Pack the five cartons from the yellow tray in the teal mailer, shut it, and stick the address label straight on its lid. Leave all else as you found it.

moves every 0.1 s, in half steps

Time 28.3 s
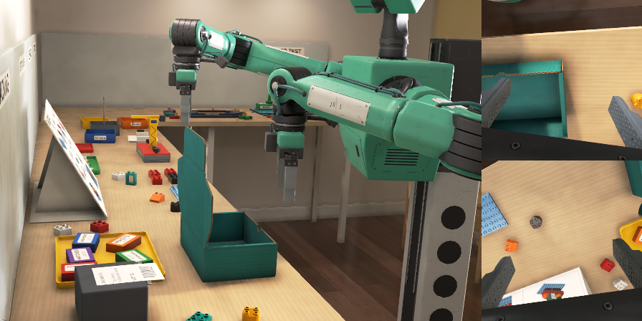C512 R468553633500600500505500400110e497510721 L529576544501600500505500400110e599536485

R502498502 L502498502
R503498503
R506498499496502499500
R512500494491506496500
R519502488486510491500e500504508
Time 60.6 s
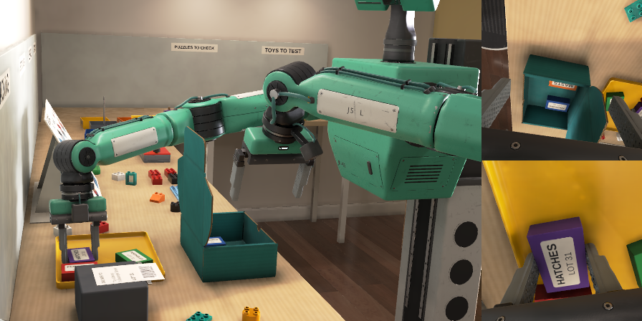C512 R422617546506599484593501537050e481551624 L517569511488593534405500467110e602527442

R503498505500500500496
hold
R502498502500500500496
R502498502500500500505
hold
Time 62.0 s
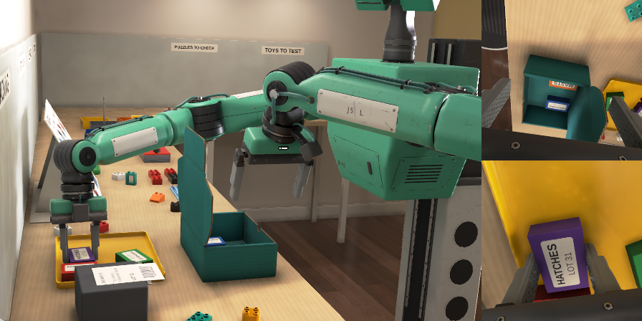C512 R423616546506599484593500537049e481551624 L517569511488593534405500467110e602527442

R502478502
R503458507e495476505
R512438527e477464548
R526430555500502500500
R540444587498504500500
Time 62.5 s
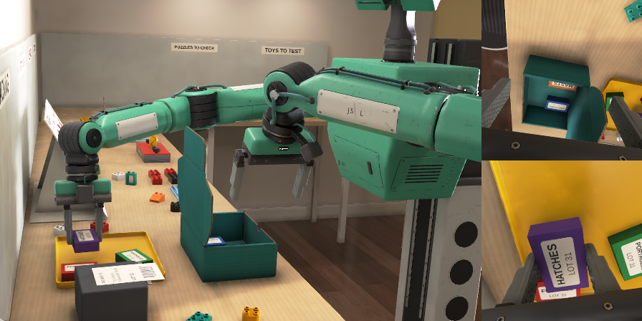C512 R425606551505599484593501537049e476544636 L517569511488593534405500467110e602527442

R549464609498506500500
R555478621500506498500
R557478621500506498500e495492638
R559478622500506498500e505488632
R559480622500506498500e516490631
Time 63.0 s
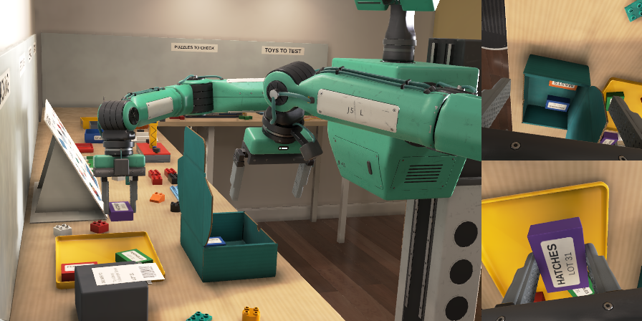C512 R439599579504598483595501531049e473541675 L517569511488593534405500467110e602527442

R561480620500506498500e523488624
R566482615500508498500
R581484602500512498500
R595488587500518498500
R612494566500526498500
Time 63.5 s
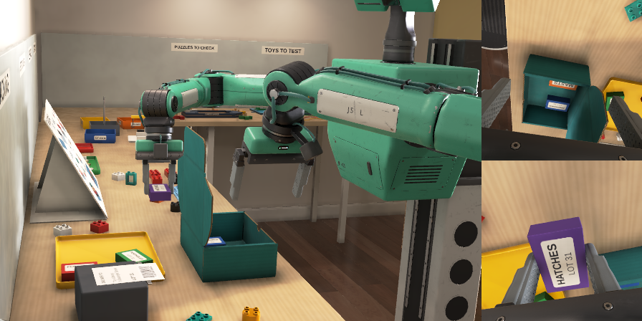C512 R458595606503598483598501522049e482539706 L517569511488593534405500467110e602527442

R618496541500532498500e528492556
R614498495500548500500e505496507
R602498449500562500500e476498452
R578500409500570498500
R554502387500570498500
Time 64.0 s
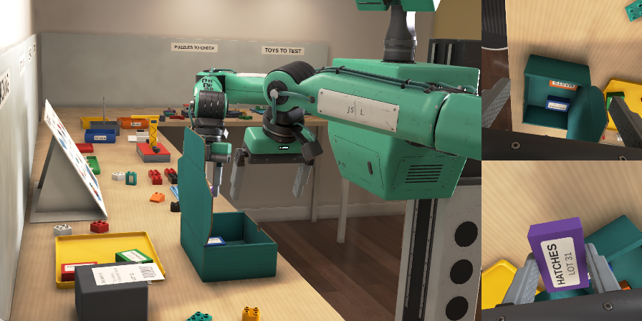C512 R484595601495598483597501476049e481538703 L517569511488593534405500467110e602527442

R542498376500572500500
R540498378500572500500
R539498382498572500500
R539498384498570502500e492502346
R538498386498568502500e503502351
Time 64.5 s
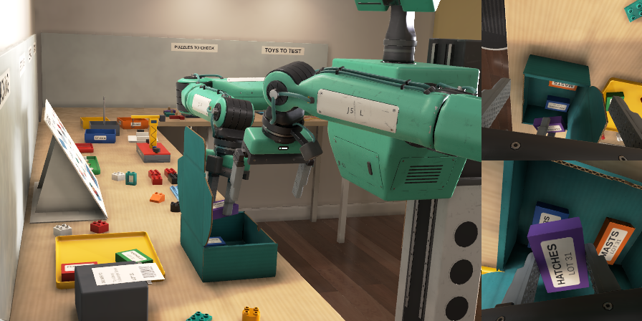C512 R494595569487599490564501423049e472540663 L517569511488593534405500467110e602527442

R534498393498564502500e512502365
R526500420498550500500
R518498447498534500500
R510498476498516500500
hold
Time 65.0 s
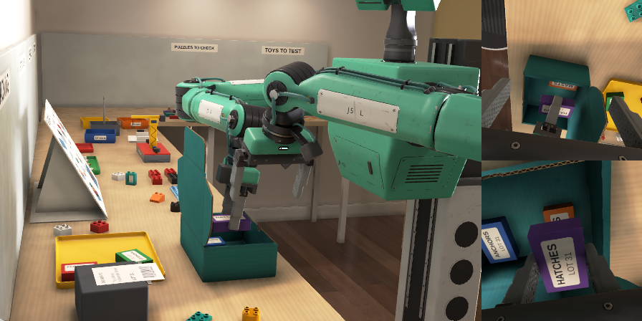C512 R500595550483598495530500405049e475541639 L517569511488593534405500467110e602527442

hold
hold
hold
hold
hold
R500498502
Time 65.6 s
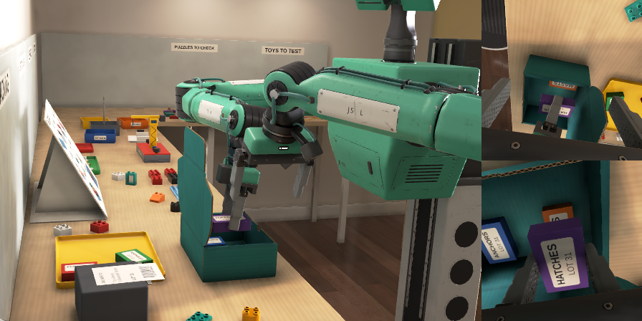C512 R500595549483598495530500404049e475541639 L517569511488593534405500467110e602527442

hold
hold
hold
R498518502
R494542501
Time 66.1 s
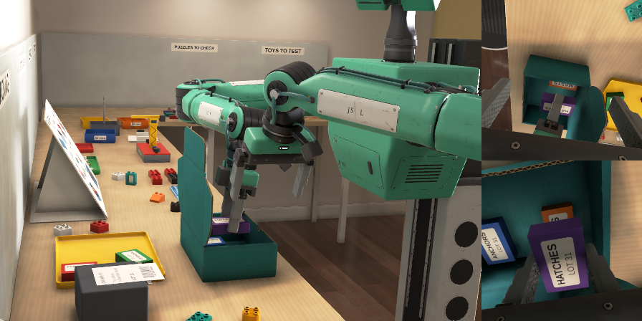C512 R499598549483598495530500405049e475542639 L517569511488593534405500467110e602527442

R488568499
R486576497
R490562500
R494540501
R498518502500502502500
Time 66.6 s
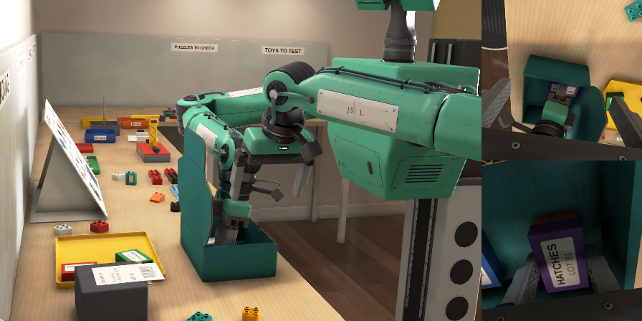C512 R496612549483598495530500404049e476551639 L517569511488593534405500467110e602527442

hold
hold
hold
R502502502500500500510 L484508498498492498495
R502498502 L463520492497482497484
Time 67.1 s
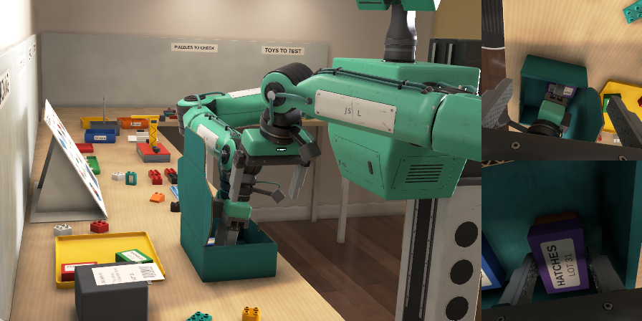C512 R496613549483598495529500404059e476551639 L515570511488594533407501464096e601527442

R503482503e499486496 L436536485495468495500
R507456504e497474497 L414550481491456494487
R513426513500496500500e492458506 L401558476490450492500
R515404526500492500512e490448518 L393560474490446492489
R510402554498478502500e484446554 L390560479490442492500
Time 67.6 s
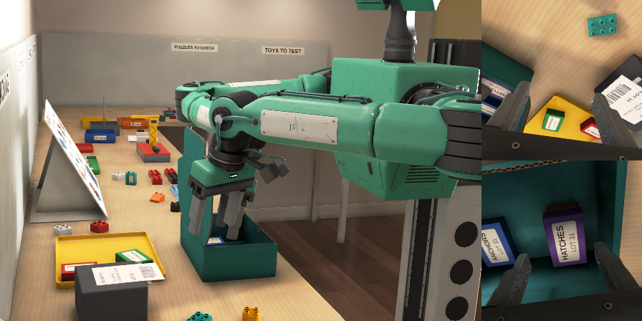C512 R498597552483598494533500406071e475543641 L491584505484597520429503429070e582527446

R504418583497464503515 L388558487491442494490
R495436605497452505500 L385552501491442494500
R489446614497446505513 L384542515493440494500
R485454620495440505500 L383534535495440497500
R481454619495438505511 L387524548498442500500e382502576
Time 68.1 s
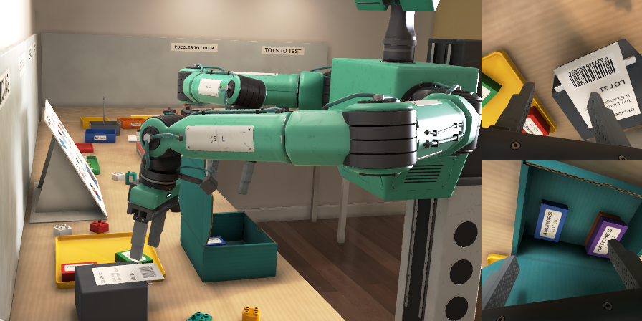C512 R497583576483597483568499427099e473534672 L464596507484598506470501405060e554530458

R478456616495432503500 L390516561498444500500
R473458613493426503500e549496665 L393510566500444502500
R468462604491424502500e559502657 L398510569500446502500
R467466593491426502500 L408508563500452502500
R465470582491426502500 L429508550500462502500
